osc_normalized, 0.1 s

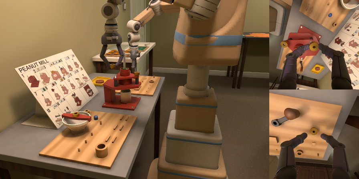R 409 -372 66, 0 0 -100, 9 -100 0, 38, tips 0 -28 146, 0 27 147. L 397 85 236, 2 1 -100, 87 50 2, 20, tips 0 19 146, 0 -18 146. Base. Camera 64 969 478, 23 -90 -37, -97 -24 -2

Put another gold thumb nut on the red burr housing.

[0.000, 0.000, 0.000, 0.000, 0.000, 0.000, 0.38, 0.000, 0.000, 0.000, 0.000, 0.000, 0.000, -0.004, -0.035, -0.057, 0.004, 0.000, 0.019, 0.92, 0.000, 0.000, 0.000, 0.000, 0.000, 0.000, 0.000, 0.000, 0.000]
